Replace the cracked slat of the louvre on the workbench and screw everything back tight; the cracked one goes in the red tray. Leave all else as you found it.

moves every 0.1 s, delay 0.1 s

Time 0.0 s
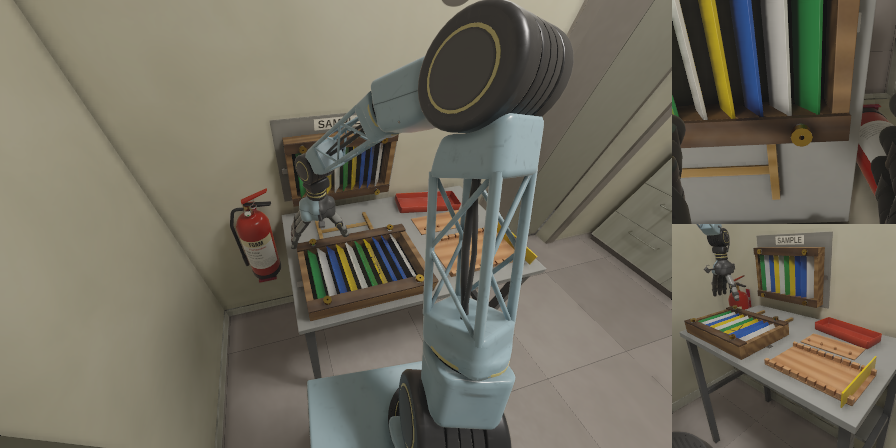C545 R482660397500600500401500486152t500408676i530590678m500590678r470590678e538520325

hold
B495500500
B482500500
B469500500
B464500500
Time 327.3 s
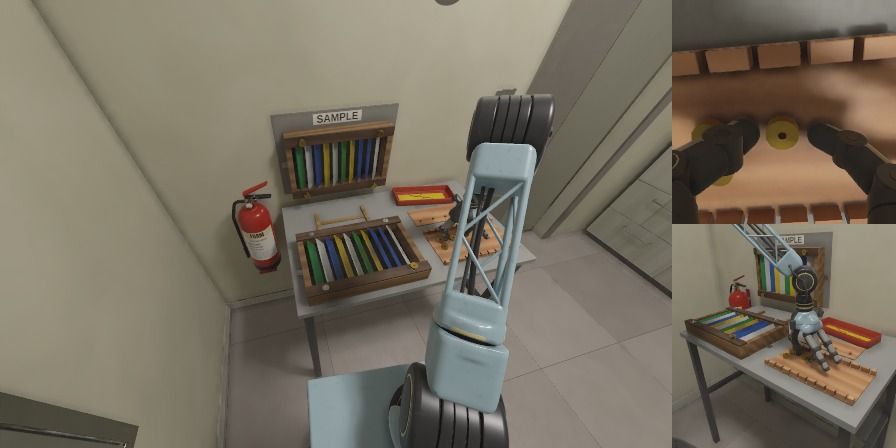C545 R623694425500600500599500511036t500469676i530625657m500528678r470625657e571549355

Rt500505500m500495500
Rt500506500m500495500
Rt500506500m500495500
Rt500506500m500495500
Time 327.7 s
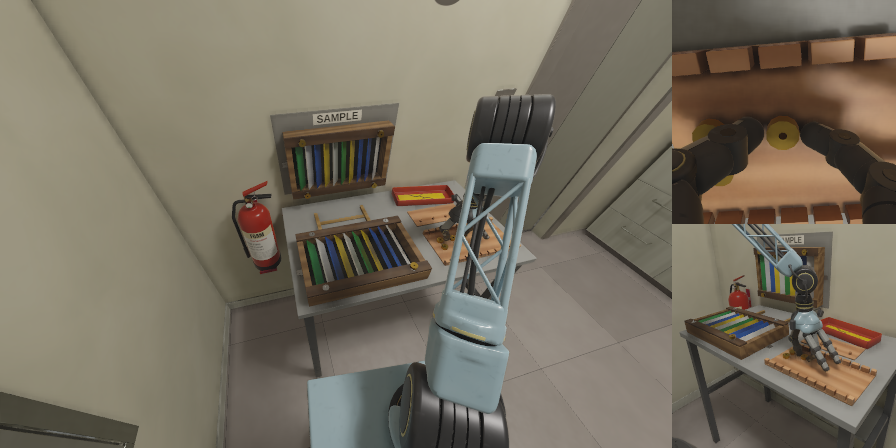C545 R622694425499600500599501511026t500473676i530625657m500522678r470625657e571549355

Rt500506500m500494500
Rt500504498i500499501m500495498
Rt500508497i500494505m500487495r500497503
Rt500513494i500493506m500480491r500493506
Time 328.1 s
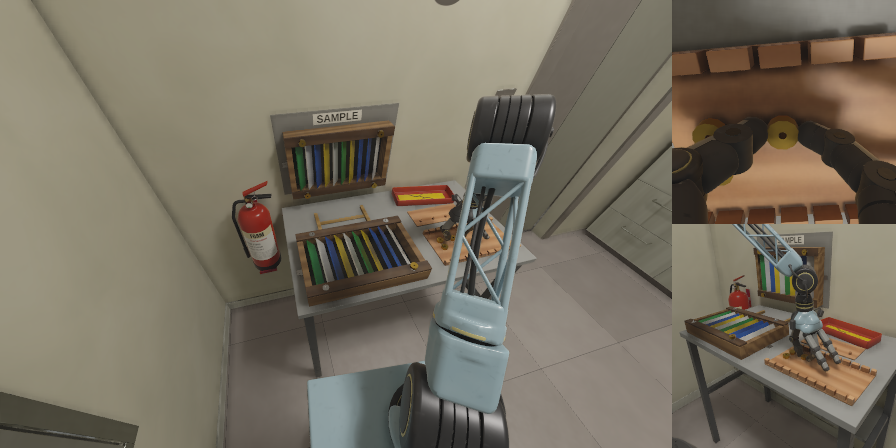C545 R623694425499600500599501511022t500475676i530624657m500520679r470625657e571549355

Rt500514494i500492506m500479491r500492507
Rt500514495i500492506r500492506
Ri500492506r500492506
Ri500492505r500492506
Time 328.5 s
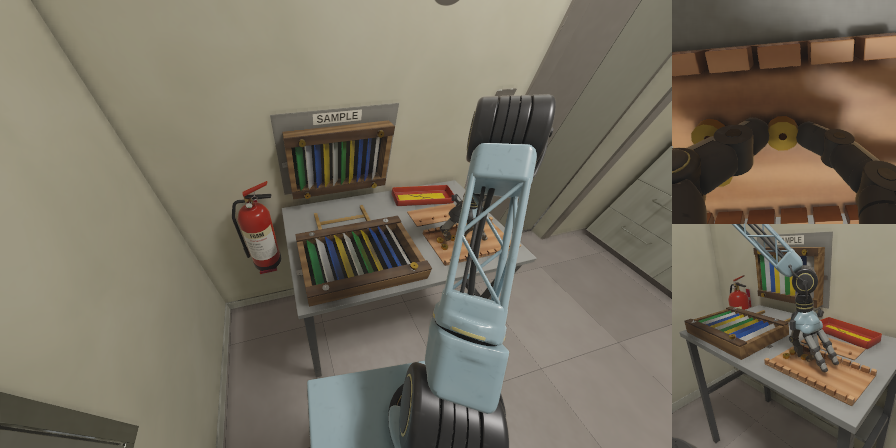C545 R623694425500600500599500511020t500477675i530615665m500519678r470616665e571549355

R500500500i500492505r500492505
R500498500i500492505r500492505
R500495500i500492505r500495503
R500490500i500492505r500494503
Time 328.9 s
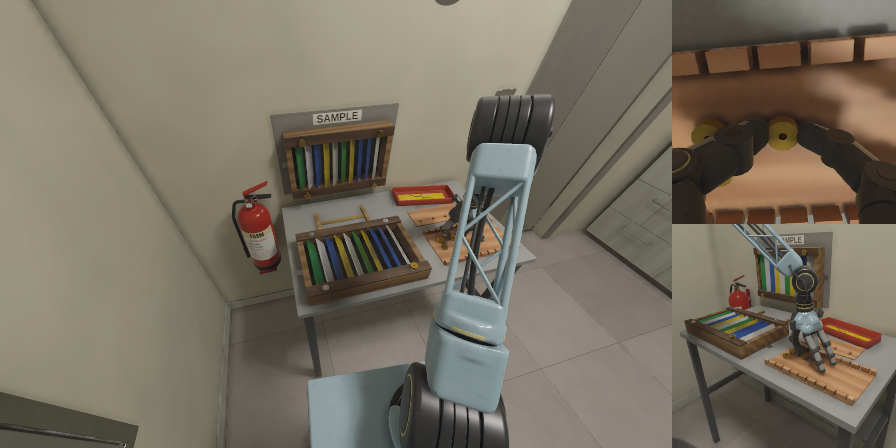C545 R622694425500600500599500511020t500477675i530606671m500519678r470606671e571548354

R500485500i500492504
R500480500
R500476500i500496502r500495502
R500473500i500497501r500495502
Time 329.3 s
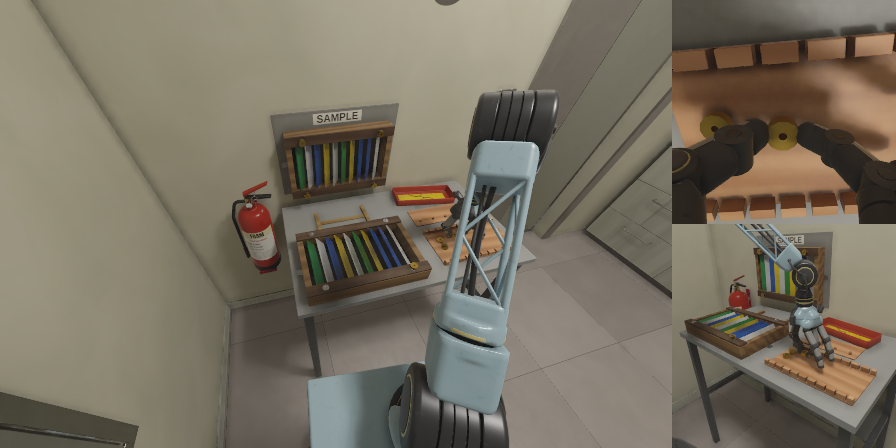C545 R622688425500600500599500511020t500477675i530597675m500519678r470601674e569545352

R500472500
R499472500499499500500r500496502
R497473501500494500500
R493478501500487500500
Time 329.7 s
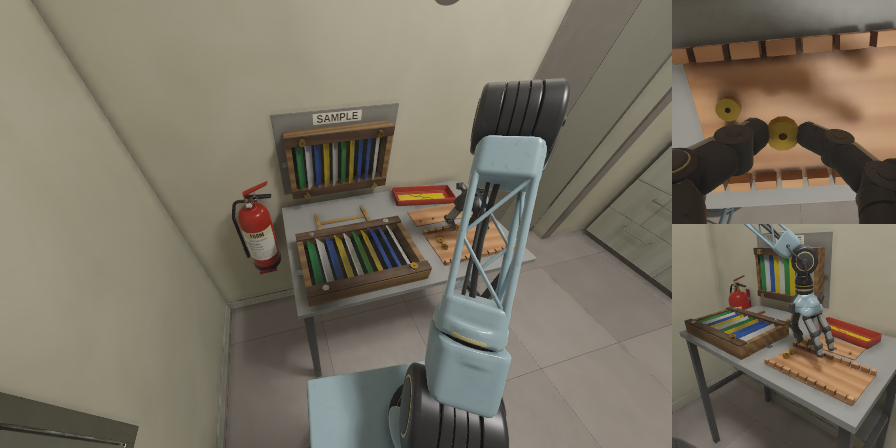C545 R622676425500600500599500512020t500477675i530594676m500519678r470596676e567540347

R488483502500478500500
R482489503499468500500
R477493504499459500500
R474497504500452500500
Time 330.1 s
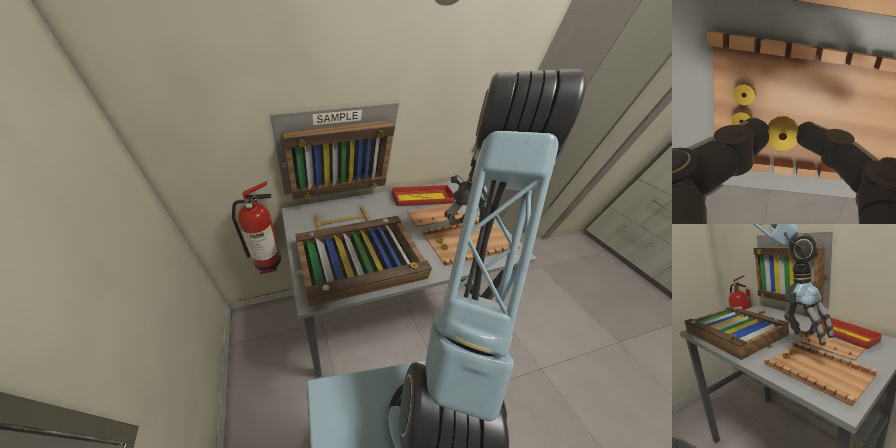C545 R617670426500600500589500545020t500477675i530594676m500519678r470594677e567536343

R471499505500448500500
R470500505500447500500
R470500505500446500500
R471500504500446500500
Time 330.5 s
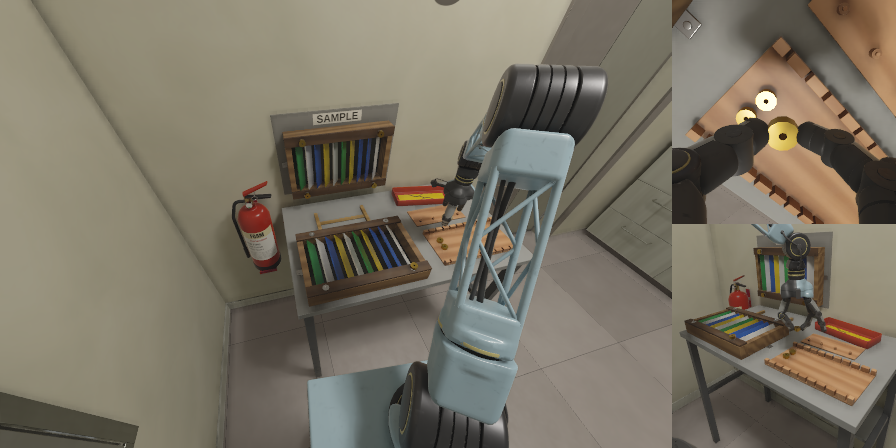C545 R605670428500600500537500593020t500477675i530594676m500519678r470594677e569534340

R471500505500446501500
R471500505500447501500
R471500505500447500500
R471500505500446500500
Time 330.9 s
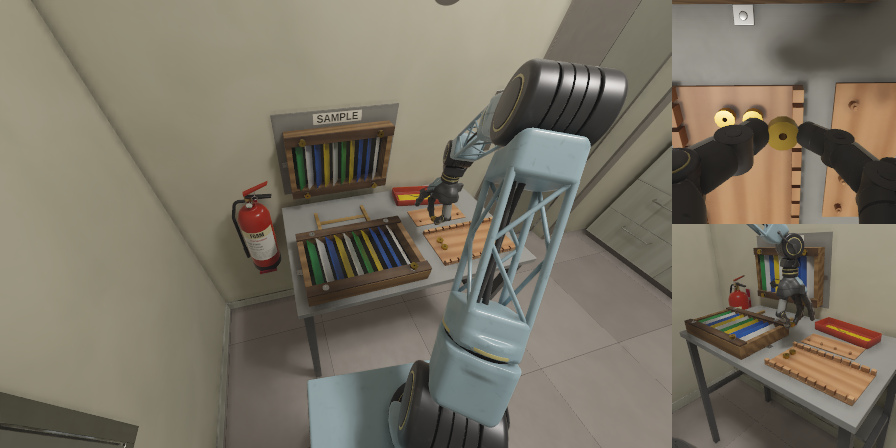C545 R594670430500600500464500593020t500477675i530594676m500519678r470594677e572534338

R470499505500446500500
R471500505500447501500e513503498
R471499505500447501500e513504499
R471500505500446500500e513505500
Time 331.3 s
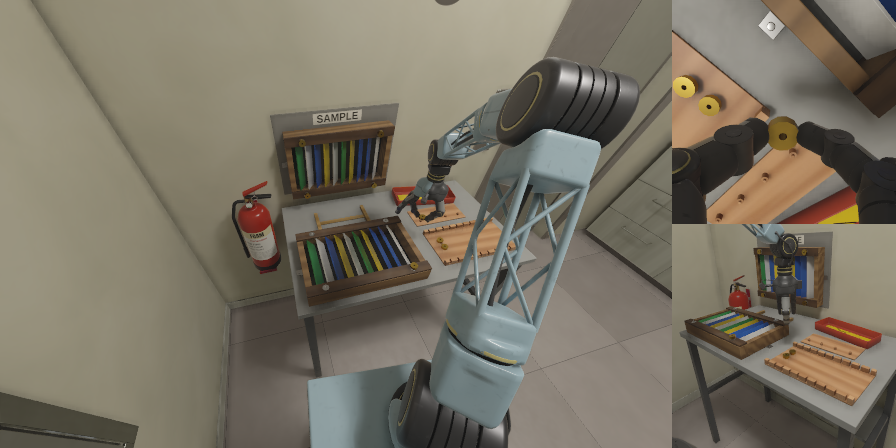C545 R581670433500600500406500535020t500477675i530594676m500519678r470594677e577535338

R470500505501446500500e511505501
R470500505501447501500
R471500505500447501500
R471500505500446500500
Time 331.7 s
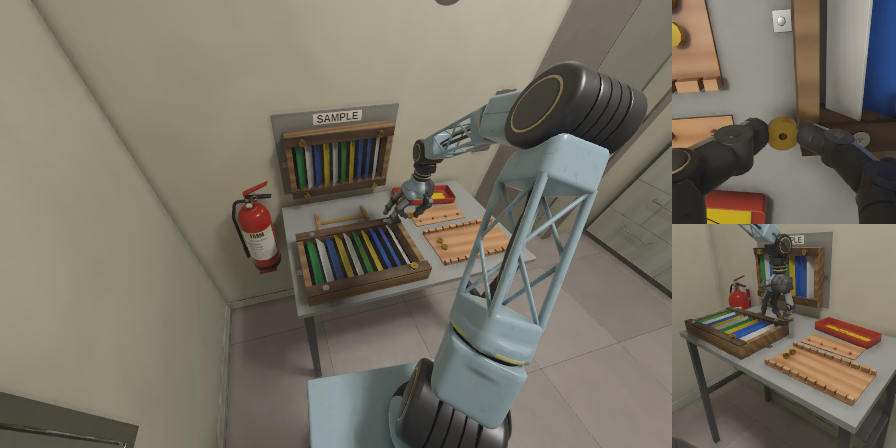C545 R570670435500600500404500471020t500477675i530594676m500519678r470594677e581537339

R470500505500446500500
R470500505501446500500
R472501505501448500500
R472503504500450500500
